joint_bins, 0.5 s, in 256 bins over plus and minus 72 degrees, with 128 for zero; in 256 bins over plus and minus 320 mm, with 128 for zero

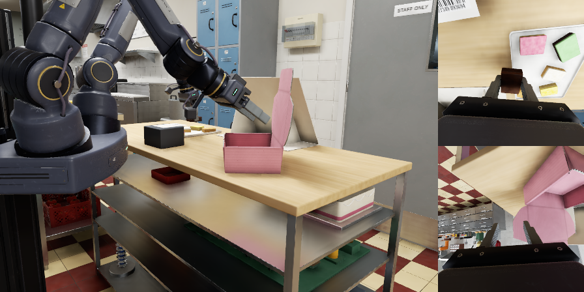R joints -55 47 -66 124 -48 -40 48, 536 -129 1011, 77 27 -58, -33 94 -1, 53. L joints 32 22 -20 101 0 30 -23, 366 548 927, 21 11 -97, -47 88 0, 41. Torso joints 549. Base. Camera 401 -917 1103, 5 98 -20, 100 -5 1

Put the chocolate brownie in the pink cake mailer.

128 128 128 128 128 128 128 123 95 127 130 135 110 131 144 89 128 128 128 128
